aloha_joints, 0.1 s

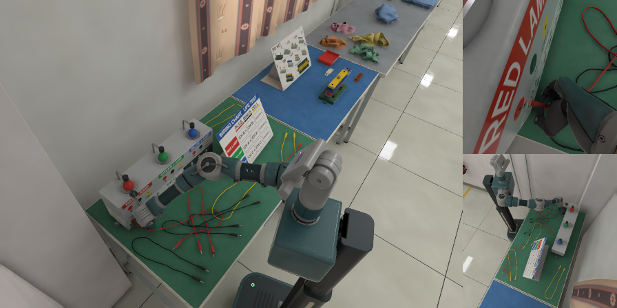R joints 81 0 -122 50 -102 59 8, 693 23 30, 61 33 -72, -27 -77 -58, 0, tips 15 35 106, 19 56 108, 7 45 65, -10 42 57, -21 41 52. Torso joints 750. Base. Camera 135 476 1249, 19 -62 -76, -94 -35 5
[1.408, 0.006, -2.129, 0.881, -1.780, 1.022, 0.144, 0.00, 0.015, 0.035, 0.106, 0.019, 0.056, 0.108, 0.007, 0.045, 0.065, -0.010, 0.042, 0.057, -0.021, 0.041, 0.052, 0.750, 0.000, 0.000, 0.000]

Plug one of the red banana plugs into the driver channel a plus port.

[1.415, 0.022, -2.123, 0.909, -1.796, 1.044, 0.165, 0.04, 0.018, 0.031, 0.107, 0.018, 0.063, 0.108, 0.007, 0.044, 0.073, -0.010, 0.041, 0.065, -0.021, 0.039, 0.058, 0.749, 0.000, 0.000, 0.000]
